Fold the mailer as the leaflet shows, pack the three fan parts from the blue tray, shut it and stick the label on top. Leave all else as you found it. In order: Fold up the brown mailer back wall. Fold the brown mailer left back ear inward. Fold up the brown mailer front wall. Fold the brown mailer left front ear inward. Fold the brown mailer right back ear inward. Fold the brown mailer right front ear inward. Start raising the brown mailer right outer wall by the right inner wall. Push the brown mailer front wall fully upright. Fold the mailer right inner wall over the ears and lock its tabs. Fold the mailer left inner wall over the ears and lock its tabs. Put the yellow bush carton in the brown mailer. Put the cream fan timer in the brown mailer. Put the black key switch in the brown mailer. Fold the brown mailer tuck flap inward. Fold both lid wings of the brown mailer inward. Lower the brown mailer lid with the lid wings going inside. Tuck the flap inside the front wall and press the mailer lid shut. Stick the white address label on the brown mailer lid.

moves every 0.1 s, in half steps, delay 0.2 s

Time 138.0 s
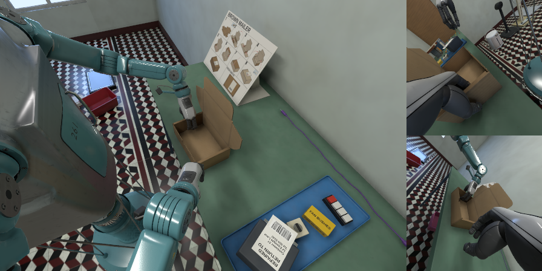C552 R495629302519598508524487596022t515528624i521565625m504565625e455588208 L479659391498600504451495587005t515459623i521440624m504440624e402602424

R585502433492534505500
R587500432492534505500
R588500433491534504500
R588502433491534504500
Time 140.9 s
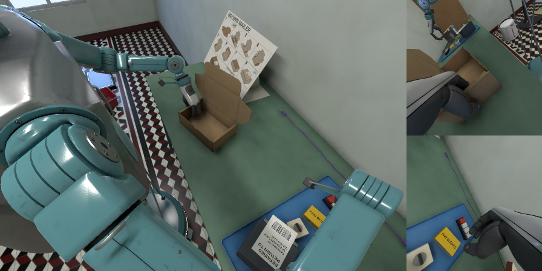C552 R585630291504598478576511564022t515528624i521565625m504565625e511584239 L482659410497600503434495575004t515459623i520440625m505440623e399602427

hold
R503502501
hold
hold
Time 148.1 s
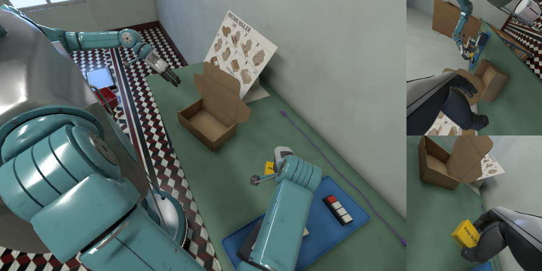C552 R552638327517598504515493599041t515518624i521575625m504575625e506593240 L461628427543589514434520572055t515488624i521418625m504418625e356587435

R438500566507460500500
R440500565507460500500
R440498563507460500500
R442498561507460500500
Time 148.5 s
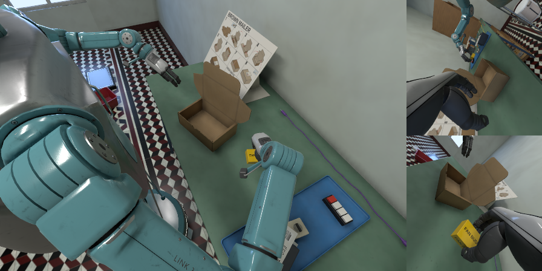C552 R539638341515598514487488598041t515518624i521575625m504575625e507597248 L461628427543589514434520572055t515488624i521418625m504418625e356587435

R442498561506460501500
R440500563504460499500
R438500566503462501500
R434502571500466500500
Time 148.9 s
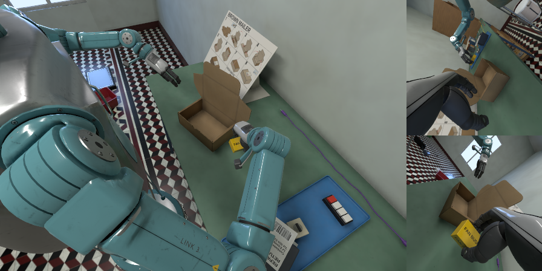C552 R525637356509597522456484588041t515518624i521575625m504575625e509601259 L461628427543589514434520572055t515488624i521418625m504418625e356587435

R431506578498470497500
R434512581494474494500
R456526579488482489500
R482540571481490481500
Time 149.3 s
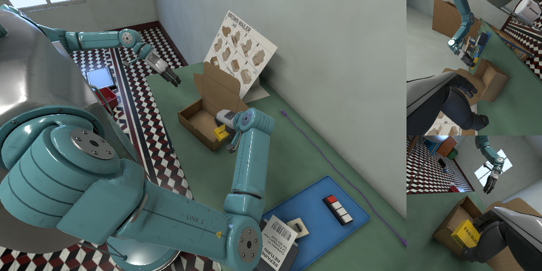C552 R513638370506597523439485578041t515518624i521575625m504575625e509604277 L461628427542589514434520572055t515488624i521418625m504418625e356587435

R503552560477496479500
R510556548477498479500
R510560530486500485500
R503558512
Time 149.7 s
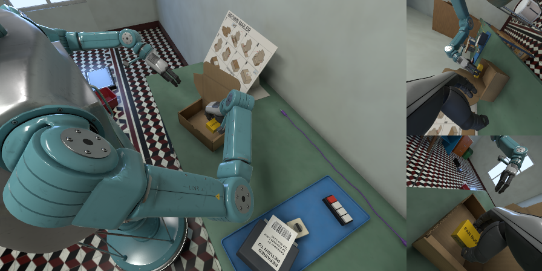C552 R510648383516598510433504574041t515518624i521575625m504575625e508603295 L461628427542589514434520572055t515488624i521418625m504418625e356587435

R500546500
R499530498500500500500
R500516500
hold
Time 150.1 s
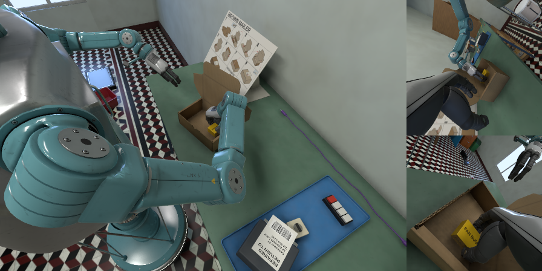C552 R511659386521598505433510573041t515518624i521575625m504575625e506605298 L462628427543589514434520572055t515488624i521418625m504418625e356587435

hold
hold
hold
Rt501504500i500498500m500499500
Rt501500500i500499500m500499500
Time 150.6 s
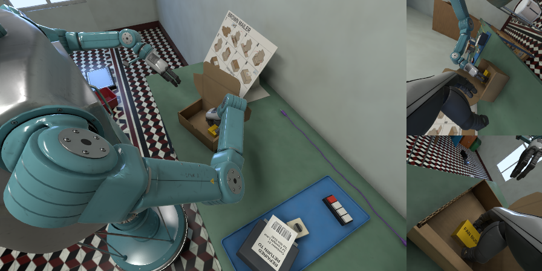C552 R511659386521598505433510573042t515518624i521574625m504575625e506605299 L461628427543589514434521572055t515488624i521418625m504418625e356587435

Rt500499500i500501500m500501500
Rt500499500i500502500m500502500
Rt500498500i500503500m500503500
Rt500497500i500504500m500503500
Rt500495500i500507500m500505500
Rt500497500i500508501
Ri500509501m500503500
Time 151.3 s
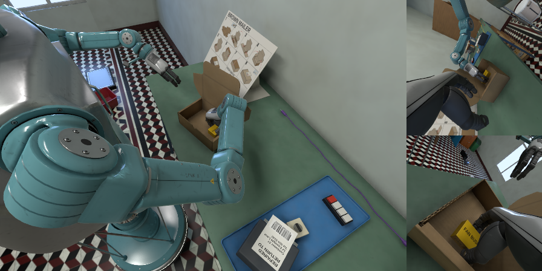C552 R511659386521598505433510573051t515513624i521577625m504580625e506605298 L461628427543589514434521572055t515488624i521418625m504418625e356587435

Ri501509501
hold
Ri501507500
R499494498t500499500
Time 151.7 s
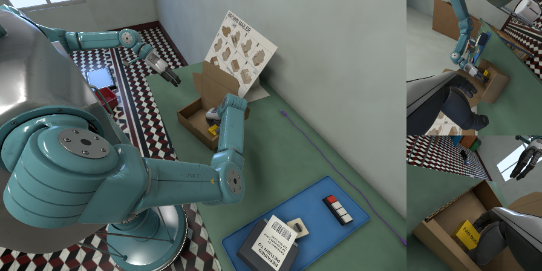C552 R511659386521598506433510573054t515513624i521582626m504581625e506605298 L461628427543589514434521572055t515488624i521418625m504418625e356587435

R498472497
R496448491504500502500i500499500
R494434480510500508500i500496500
R492434465514500515500i500495500
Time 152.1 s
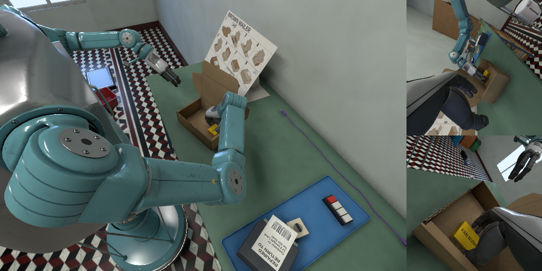C552 R510652385520598507433508574057t515512624i521586625m504582625e507604297 L461628427543589514434521572055t515488624i521418625m504418625e356587435

R491438453520500520500
R502450444523500521500
R524464434518502517500
R545478423511502514500
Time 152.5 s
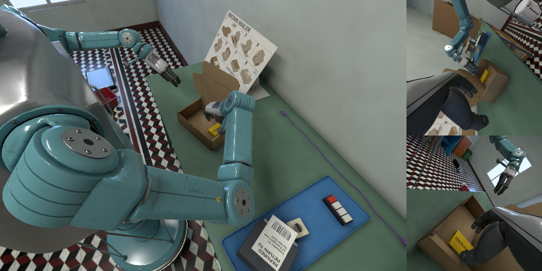C552 R509641377509598519433491574055t515512624i521582625m504582625e509604283 L461628427543589514434521572055t515488624i521418625m504418625e356587435

R558488417507504510500
R554494410503506505500
R540498404501508504500
R528500400499510503500
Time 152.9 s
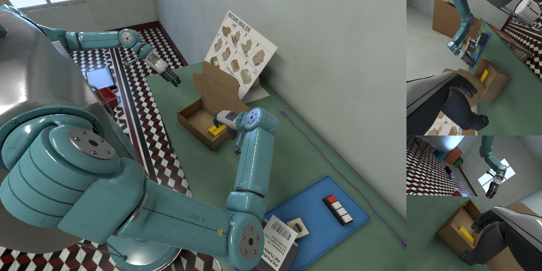C552 R520637358502597525437482575055t515512624i521582625m504582625e511602266 L462628427543589514434521572055t515488624i521418625m504418625e356587435

R519502397497512502500
R521502396496512501500
R528502400496514501500
R543502408493514500500
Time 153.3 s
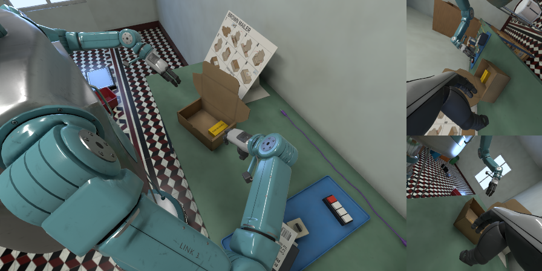C552 R525637336503597524444482581055t515512624i521582625m504582625e508595246 L461628427543589514434521572055t515488624i521418625m504418625e356587435

R556502414493514500500
R565500417493512500500
R569500419493512500500
R572500420490514499500
